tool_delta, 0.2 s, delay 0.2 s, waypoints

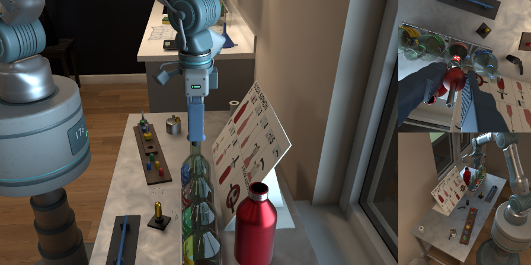R -13 381 682, -1 100 1, -5 -1 100, 28. Base. Camera 707, -1 50 87, 100 1 0

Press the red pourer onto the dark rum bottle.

R498496510501500500472 B500500500
